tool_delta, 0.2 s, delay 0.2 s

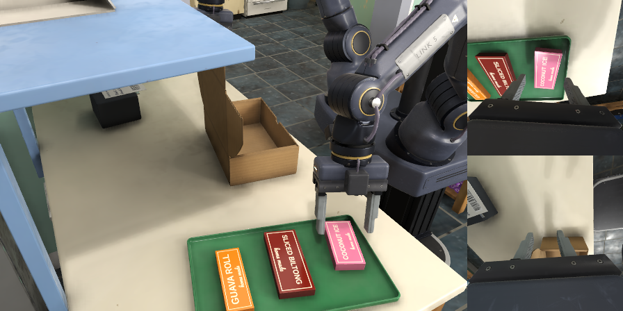R -73 380 994, -10 99 -12, 95 13 27, 44. L 188 487 477, 0 96 -28, 100 0 3, 74. Base. Camera 542, -1 58 82, 100 1 0

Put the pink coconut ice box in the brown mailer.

R500500500500500500500 L504500522500500501491 B500500500
